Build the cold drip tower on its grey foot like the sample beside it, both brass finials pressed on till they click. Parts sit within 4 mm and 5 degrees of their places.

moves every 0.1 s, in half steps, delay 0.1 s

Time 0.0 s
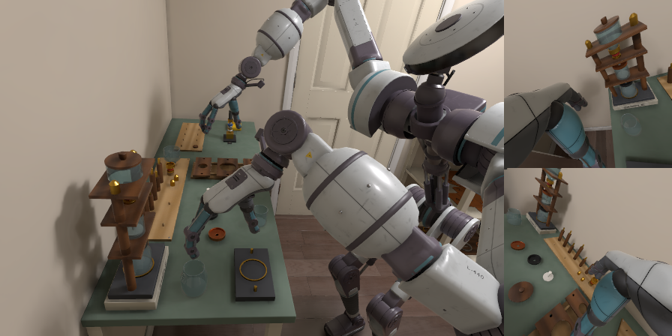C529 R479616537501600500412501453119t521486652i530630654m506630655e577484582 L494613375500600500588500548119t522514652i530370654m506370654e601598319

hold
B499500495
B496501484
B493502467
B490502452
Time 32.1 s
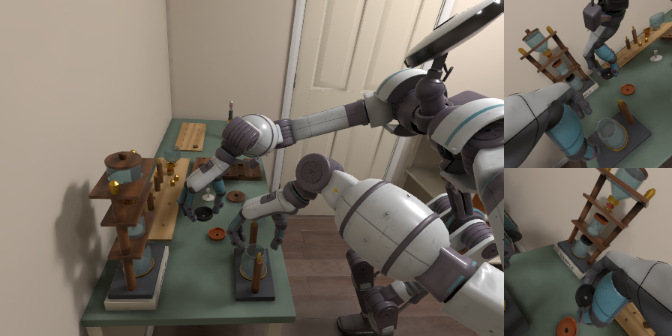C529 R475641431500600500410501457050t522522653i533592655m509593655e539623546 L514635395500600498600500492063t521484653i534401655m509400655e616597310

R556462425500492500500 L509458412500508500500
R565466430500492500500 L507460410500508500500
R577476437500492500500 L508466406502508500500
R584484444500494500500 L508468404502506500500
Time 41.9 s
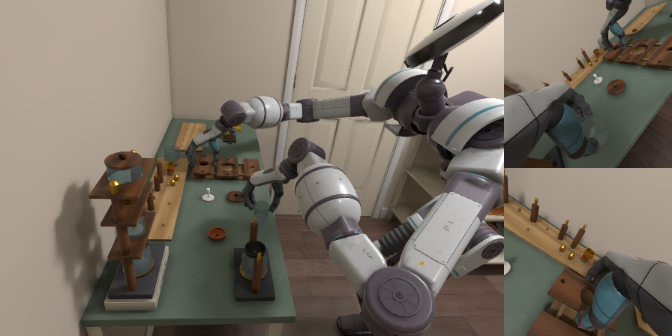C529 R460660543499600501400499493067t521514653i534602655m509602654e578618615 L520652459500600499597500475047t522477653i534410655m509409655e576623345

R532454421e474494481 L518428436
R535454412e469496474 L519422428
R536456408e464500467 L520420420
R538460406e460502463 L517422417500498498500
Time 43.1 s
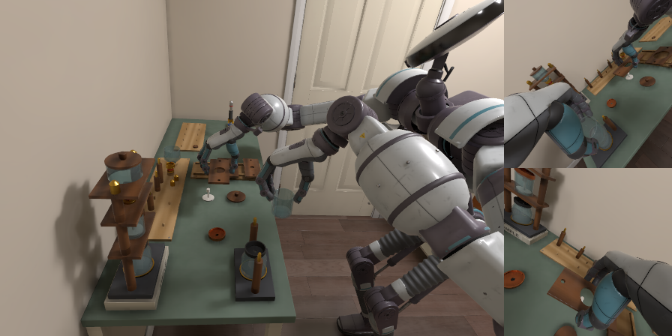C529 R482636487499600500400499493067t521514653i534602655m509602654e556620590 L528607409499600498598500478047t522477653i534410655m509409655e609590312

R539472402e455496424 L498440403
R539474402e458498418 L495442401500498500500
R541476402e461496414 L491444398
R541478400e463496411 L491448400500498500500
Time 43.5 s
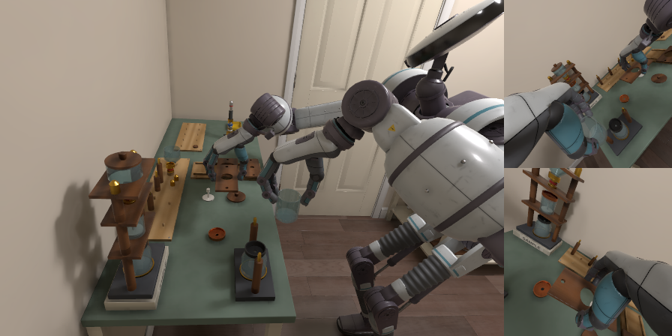C529 R490631466500600500400500493067t521514653i534602655m509602654e546619574 L527594389500600499598500480047t522477653i534410655m509409655e624582306

R539478400e465494409 L487452399
R539480402e467488409 L483458397500498500500
R539484400e463458425 L477466394
R541484398500498500500e458420434 L475472396
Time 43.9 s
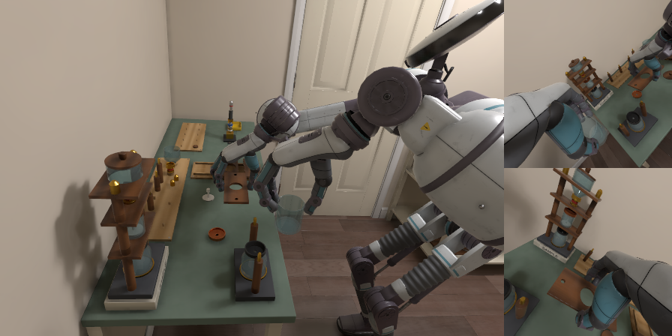C529 R498627446500600500400500493067t521514653i534602655m509602654e539618556 L524585368500600499598500481047t522477653i534410655m509409655e634577303

R541484400e458398438 L475482408
R541490402e464400431 L479494427
R539496400e473416424 L484506450498498502500t500488498m501506498
R539500402e480416421 L490510468
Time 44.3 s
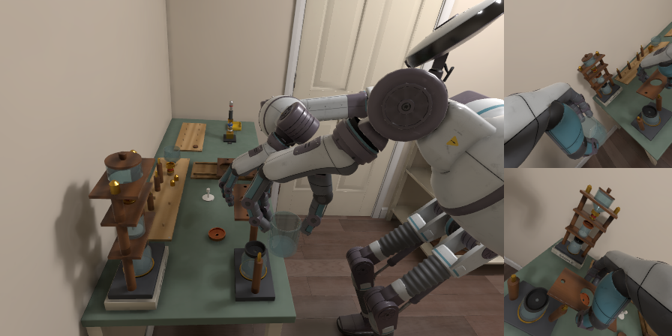C529 R506624425500600501400500492067t521514653i534602655m509602654e530599541 L519582350500600499598500481047t522477653i534410655m509409655e638576303

R536506410e486426424 L496508485
R532512425e494460433
R521516448
R512516471
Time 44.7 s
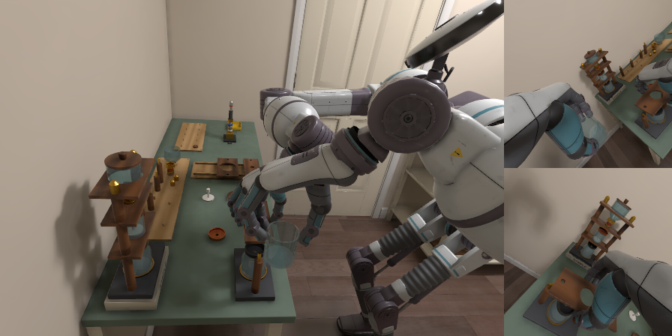C529 R514626407500600501400500492067t521514653i534602655m509602654e527586525 L518584347500600498598500481047t521477653i534410655m510409655e639576303

R504514488
R503508494
hold
Rt501512499m500494499
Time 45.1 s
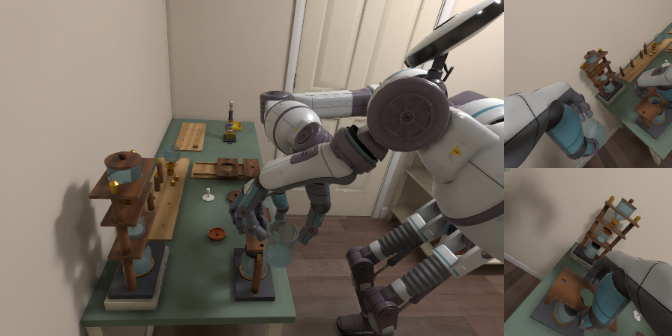C529 R514629404500600500400500492067t521514653i534602655m509602654e528587521 L518584347500600498598500481047t521477653i534410655m510409655e639576303

hold
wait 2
R498508500
R496514499500502500500
R496516499
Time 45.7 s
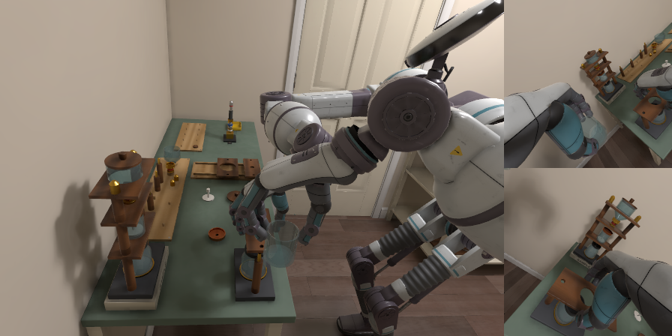C529 R514630404500600500400500492067t522514653i534602655m509602654e528588521 L518583347500600498598500481047t521477653i534410655m510409655e639576303

R498512498
R500512500
R500512500
R500516500
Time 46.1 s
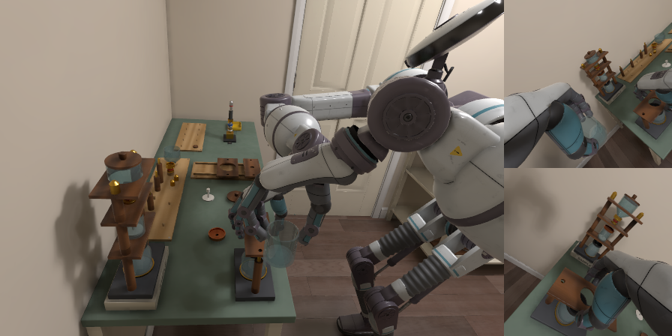C529 R514633404500600500400500493067t522514653i534602655m509602654e528590521 L518584347500600498598500481047t521477653i534410655m510409655e639576303

R500520500
R500526500e502510502
R500526500e501510504
R500518500e500504502
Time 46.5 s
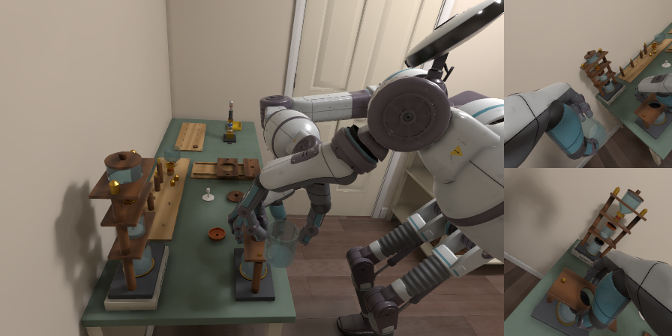C529 R514637404500600500400500493067t522514653i534602655m509602654e528592521 L518583347500600498598500481047t521477653i534410655m510409655e639575303

R500508500 Lt502487498m499507498
hold
R500500500
hold
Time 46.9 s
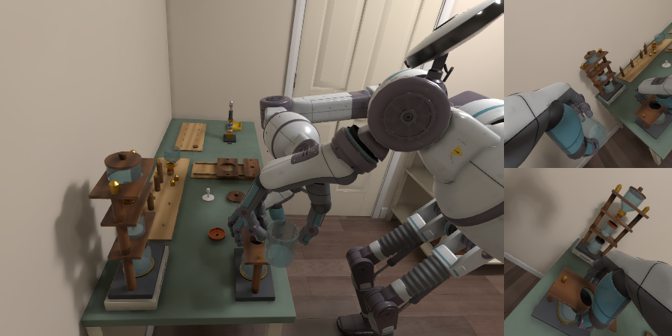C529 R514639404500600500400500493067t522514653i534602655m509602654e528592521 L518583347500600498598500481047t522477653i534410655m509410655e639576303

hold
Rt501506500i499497500m500497500
Rt499500500i500499500m500499500
R500498500t500499500i500501500m500501500 L499504506
L498508514
Rt500499500i500501500m500501500 L497516526
R500498500i500502500m500501500 L497524538500498500500
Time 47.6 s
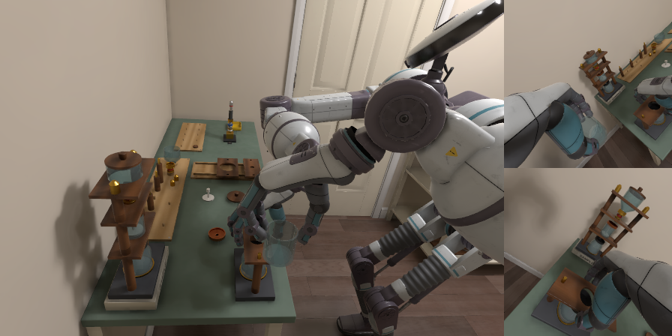C529 R514639404500600500400500493071t522512653i534603655m509604655e528592521 L518585349500600498598500481047t522477653i534410655m509410655e639576303

R500490500t500495500i500505500m500505500 L497536554500496500500
R500480502t500494500i500506500m500506500 L496544564500496500500
R499464506t500496500i500503500m500504500 L495552574500494500500
R494452513i500501500 L492556578502494500500e469518506
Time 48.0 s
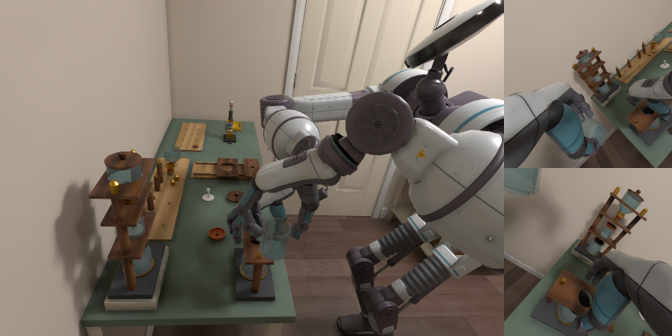C529 R514636404500600500400500493081t521507653i534609655m509609655e528591521 L517593360500600498599500484047t522477653i534410655m509410655e636578303

R481450540500498500500 L494556582502494500500e465518508
R467456566500496500500t500502500i500499500m500498500 L494554582500494500500e456522511
R458476591500494500500t500506500i500496500m500495500 L493552584500494500500
R453492603500494500500t500509500i500493500m500492500e506494610 L493552586500494498500
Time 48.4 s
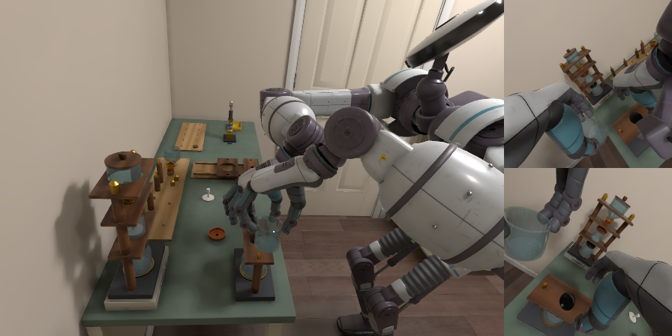C529 R509626414500600500400500491080t522508653i534608655m509608655e528587529 L516604377500600498599500489047t522477653i534410655m509410655e629582305

R450508607500494498500t500511500i500490500m500490500e512502612 L493550584500494498500t500487498m500506498
R450514605500492498500t500511500i500489500m500489500e519506615 L494546582500494500500
R451522603500492500500t500510500i500489500m500489500e524508608 L494542580
R453524601500492500500t500509500i500490500m500489500 L495534574500496500500
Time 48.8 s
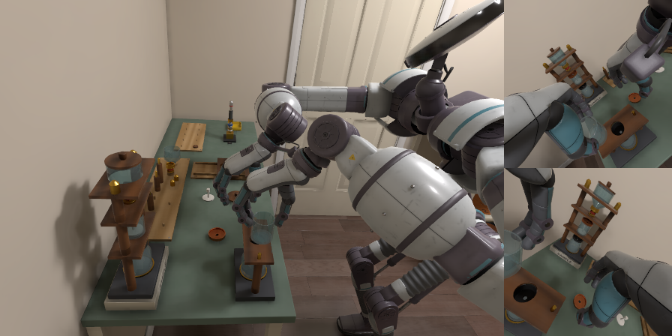C529 R499628436500600500401500486054t522521653i534596655m509595655e530587552 L515614394500600499600500493047t522477653i534410655m509410654e616590309

R455530601500492500500t500509500i500490500m500489500 L497530556
R453530601500492500500t500509500i500489500m500489500e538514598 L496520534
R453534599500492500500t500509500i500494500m500495500e541512592 L498514514
R455536597500492500500t500503500i500495500m500496500e543510588 L501506504
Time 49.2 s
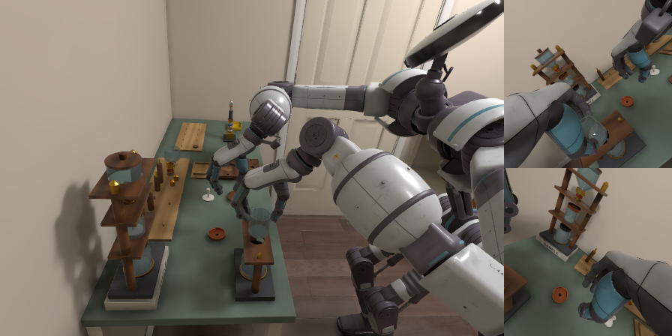C529 R489634457500600500402500480029t522532653i534582655m509581655e537589573 L514620405500600499600500495047t522477653i534410655m509409654e607596314

R455540597500494500500t500504500e544512580 L502502500
R453540599500494500500t500502499i500496499m500497499e545512574 L500500500
R453544597500494500500t499501500i500499500m500500499e545512570
R456546595500494500500t499501500e544512562
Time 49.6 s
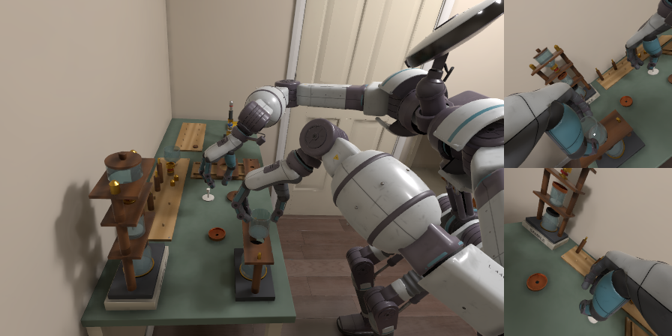C529 R480642477500600500403500475021t522536653i534578655m509578654e546592590 L514621405500600499600500494047t522477653i534410655m509409654e607596314

R463544582i500501500m500501500e538512549
R470544565t500501500m500500501e530512536
R481540542
R487528523
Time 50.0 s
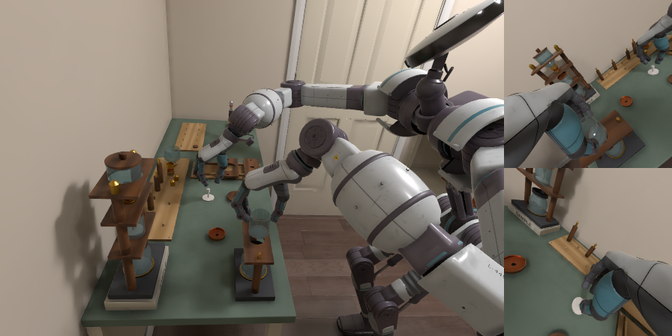C529 R473652493500600500404500473022t521537653i534579655m509579654e554594601 L514621405500600499600500494047t522477653i534410655m509409654e606596314

R495516509
R499508504
hold
hold
